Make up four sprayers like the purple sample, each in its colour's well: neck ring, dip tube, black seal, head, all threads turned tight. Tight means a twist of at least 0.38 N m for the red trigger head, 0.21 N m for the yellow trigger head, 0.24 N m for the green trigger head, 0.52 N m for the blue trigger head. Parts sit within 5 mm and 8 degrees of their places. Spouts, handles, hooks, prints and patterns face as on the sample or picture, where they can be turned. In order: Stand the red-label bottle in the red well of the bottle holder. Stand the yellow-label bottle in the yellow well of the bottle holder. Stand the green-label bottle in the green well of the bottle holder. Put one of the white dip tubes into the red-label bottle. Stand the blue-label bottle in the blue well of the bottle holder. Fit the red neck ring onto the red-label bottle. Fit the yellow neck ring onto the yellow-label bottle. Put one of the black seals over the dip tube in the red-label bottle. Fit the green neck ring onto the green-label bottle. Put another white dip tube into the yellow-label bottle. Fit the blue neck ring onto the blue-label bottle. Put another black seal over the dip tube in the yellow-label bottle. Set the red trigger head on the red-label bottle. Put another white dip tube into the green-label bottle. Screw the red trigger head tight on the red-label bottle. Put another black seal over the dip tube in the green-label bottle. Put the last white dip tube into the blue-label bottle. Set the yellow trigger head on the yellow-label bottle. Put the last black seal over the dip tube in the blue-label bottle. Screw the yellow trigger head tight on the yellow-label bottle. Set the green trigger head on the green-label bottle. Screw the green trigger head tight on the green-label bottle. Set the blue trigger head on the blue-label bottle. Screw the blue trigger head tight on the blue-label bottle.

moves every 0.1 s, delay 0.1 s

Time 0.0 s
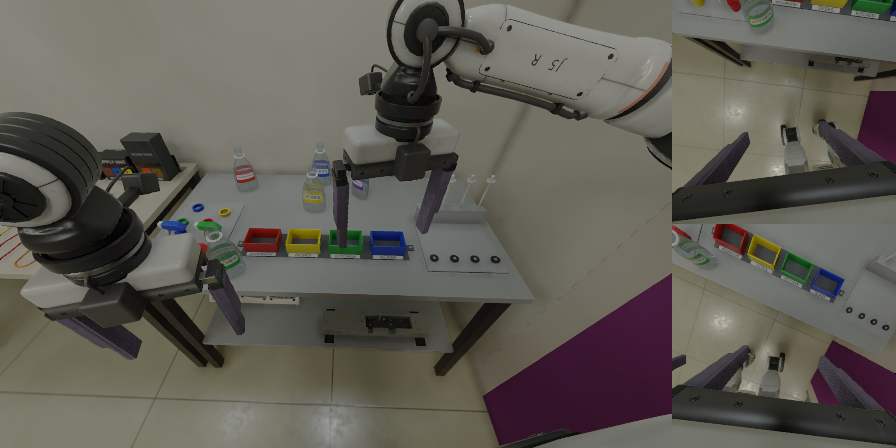C543 R521573322500600500597500524128e593521308 L449589287500600500597500523128e382532256 E487543

hold
B504500497
B513500490
B526500482
B538499473
B548498465
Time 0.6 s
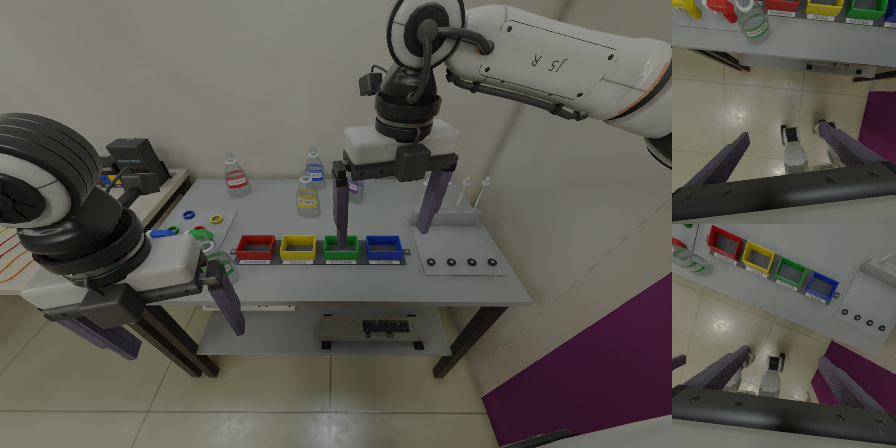C542 R520573322500600501597500524128e592521307 L449589287500600500597500524128e382532253 E487543

R501501501 B555498460
L501500501 B560498457
B562498455
B561497456
B556497459
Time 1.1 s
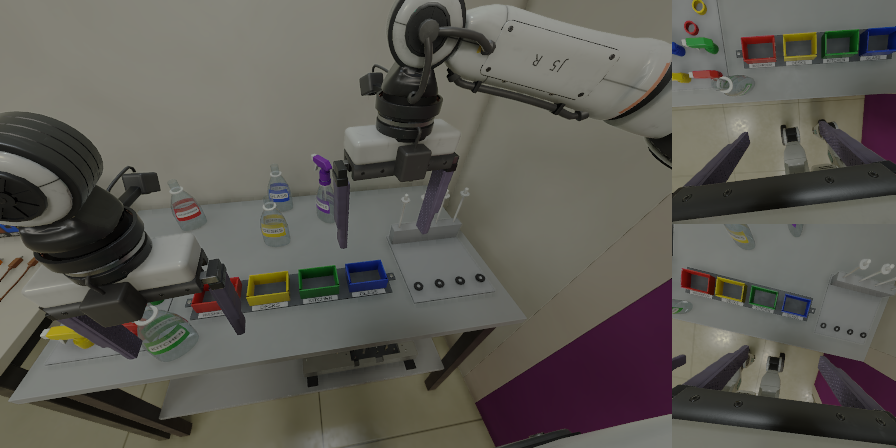C543 R521573322500600500597500524128e592521306 L450589287500600500597500523128e382532251 E487543

B549498464
B540499470
B530499478
B518500487
R500499499
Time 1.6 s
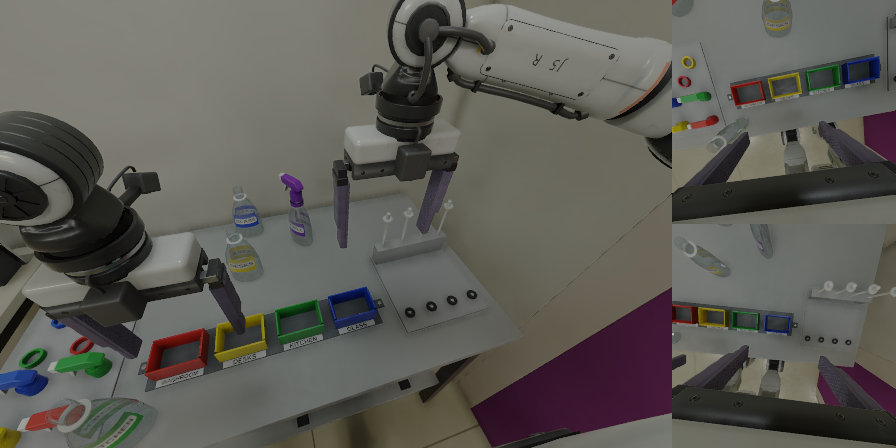C543 R521573321500600500597500524128e593521307 L450589287500600499597500523128e382532254 E487543

hold
hold
L500500500
hold
hold
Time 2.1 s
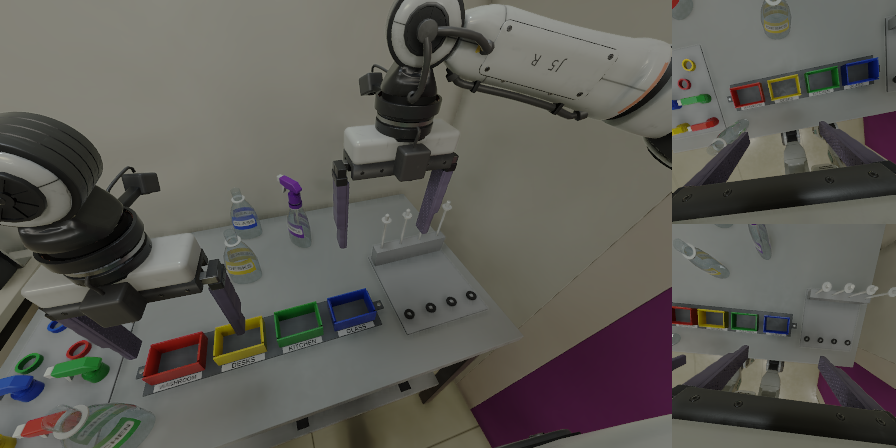C543 R521573322500600500597500524128e592521308 L449589287500600500597500523128e382532256 E487543

hold
E504502
E522512
E546526
E563536
E560534
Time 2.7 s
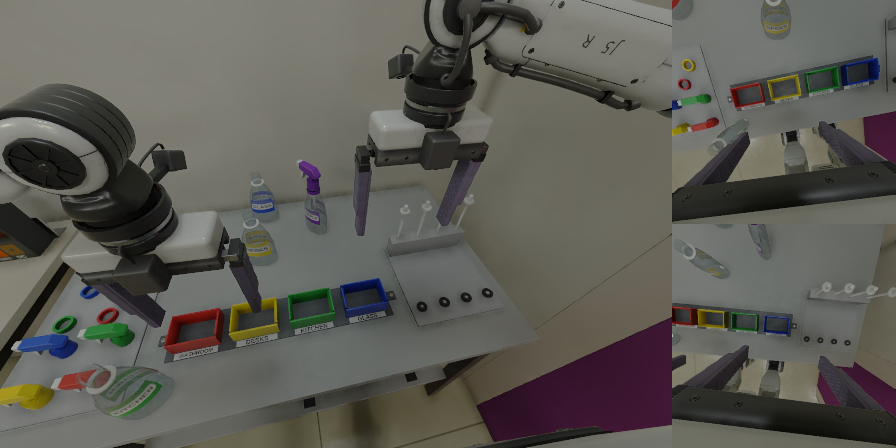C546 R531571320500600500599500512128e601520297 L456588293500600500599500512128e386531271 E493546

E540522
hold
hold
hold
hold
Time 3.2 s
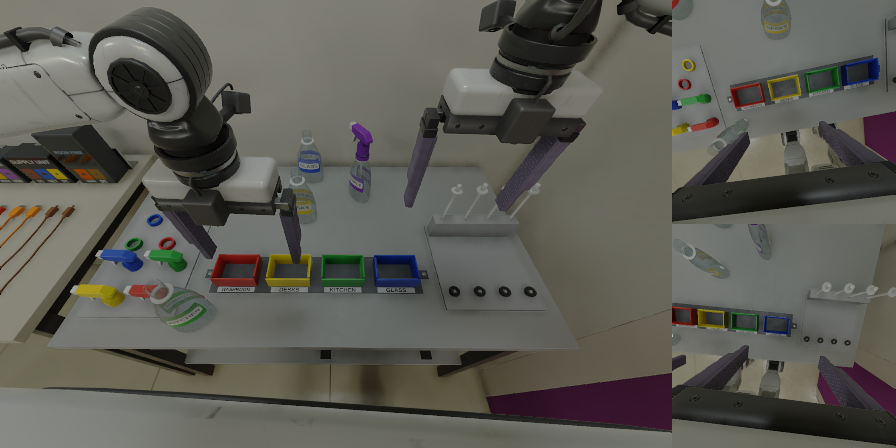C552 R547569314500600500600500494128e611518280 L468586301500600500600500494128e395529292 E503552

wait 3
L501500503501500499500
L504500508502501498500
L507500515503501496500
L511499523505501494500
L513497532508502493500e498501499
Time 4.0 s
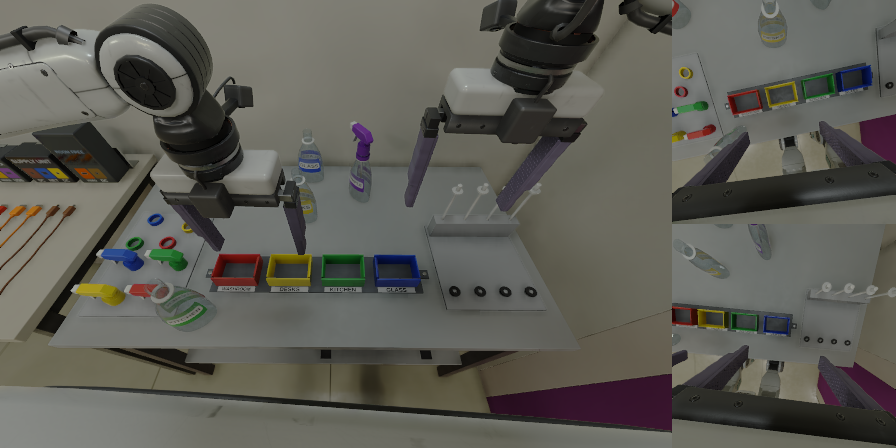C552 R547569314500600500600500494128e611518280 L471586306504600504600496493128e394529292 E503552

L513496540511503492500e498499498
L513494548513504491500e496500497
L511490557516505491500e494501496
L507485565520506491500e495504496
L503481572523506493500e494505496
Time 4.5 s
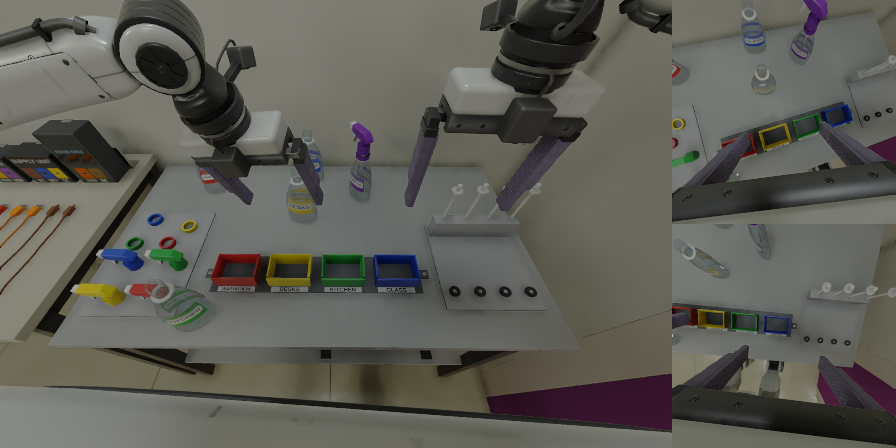C552 R547569314500600500600500494128e611518280 L477582333521594526597483483128e393530291 E503552

L496476579527507496500e495502496
L487470584530508499500
L477463585533508503500
L466457584536508508500
L457453581538508514500
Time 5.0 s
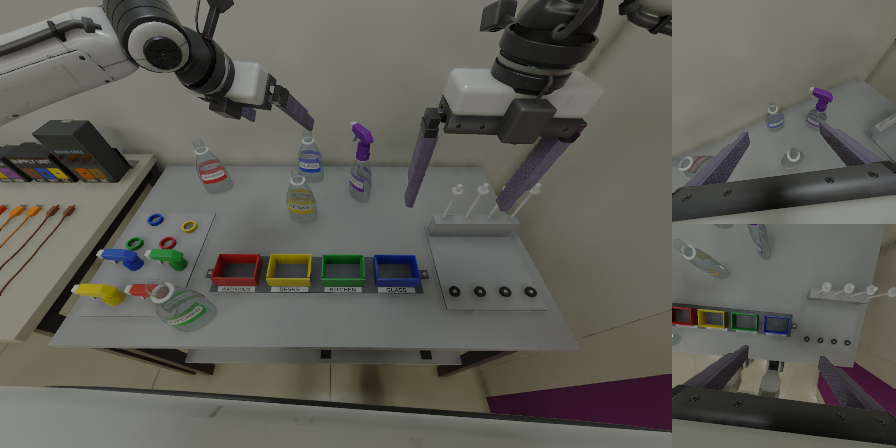C552 R547570314500600500600500494128e611518280 L471566377530568567592497461128e391532289 E503552

L448450574539507521500
L441448565539507528500
L438449554538506534500
L441453542536506540500
L454461531533507544500
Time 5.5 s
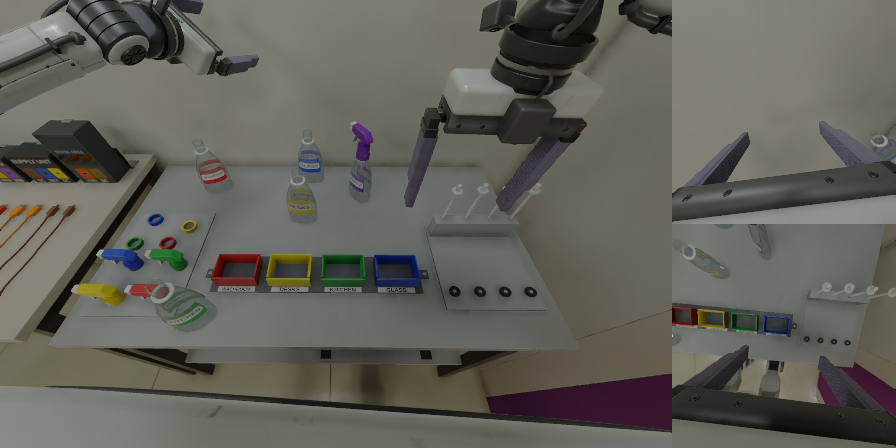C552 R547570314500600500600500494128e611518280 L441539413520521596568567470128e387534286 E503552

L473469522530509546500
L497482513527512547500
L520495506523516546500
L536509501520519546500
L544521495518521546500
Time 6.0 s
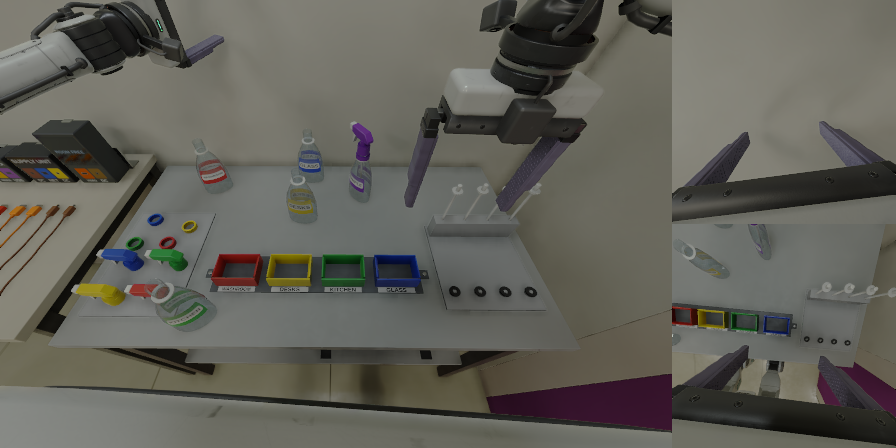C552 R547570314500600500600500494128e611518280 L437529421540496592486598511128e388534287 E503552

L544536488516523548500
L539546483516525552500
L530551481517526554500
L519551481518526553500
L507548484518525552500
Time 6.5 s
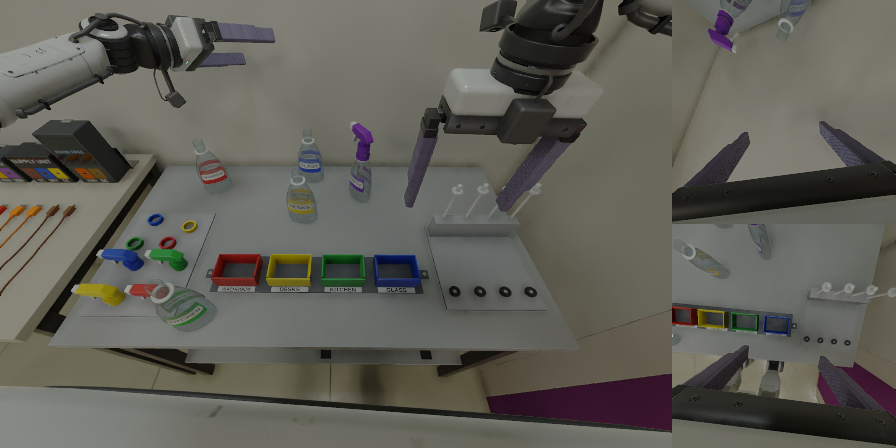C552 R547570314500600500600500494128e611518280 L457552414569526567429538559128e397533294 E503552

L497543487517523550500e513492508
L488538490515523547500e513493506
L480536491512523545500e514494508
L472531493510523544500e514495508
L467525494507522542500e514494506
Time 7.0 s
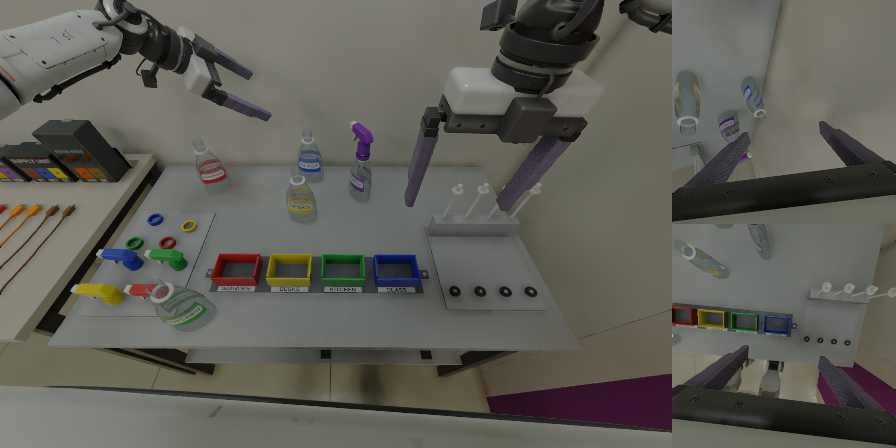C552 R547569314500600500600500494128e611518280 L452574407552568552466461586128e404529298 E503552

L463520494505520539500e512492506
L460514495503519537500e511491505
L459507496500518535500e513493504
L460502496499515532500e512494506
L461499496498513529500e509496503
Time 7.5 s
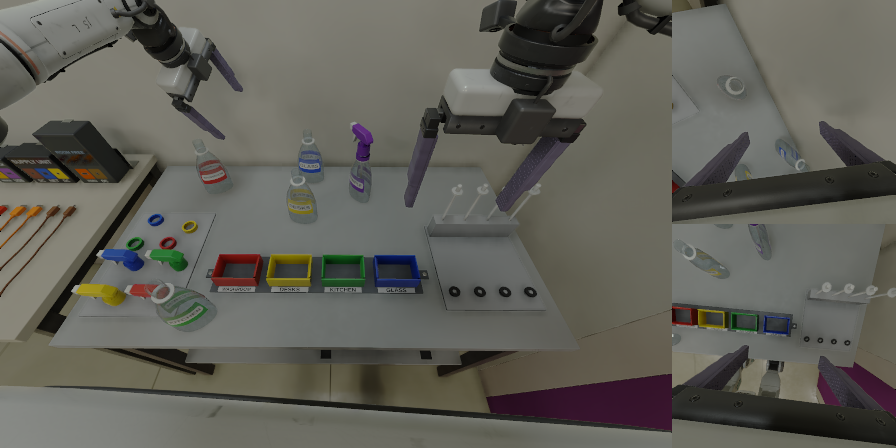C552 R547570314500600500600500494128e611518280 L430582405513589544532455583128e411526301 E503552

L463495496497512527500e509496503
L467491495496510524500e509494503
L470490495495508521500e510497503
L474490496496507518500
L479491497496506515500
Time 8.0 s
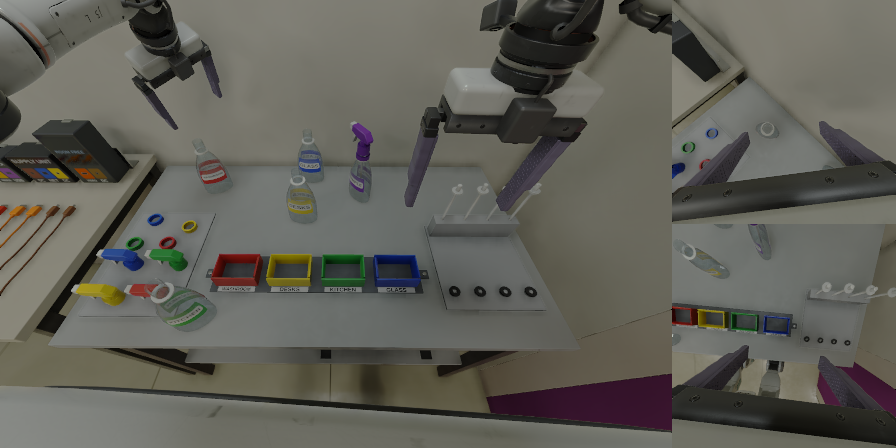C552 R547569314500600500600500494128e611518280 L412578402479590538564483575128e415523302 E503552

L483491497497504512500
L487492497498503509500
L490494498498502507500
L495497499
hold
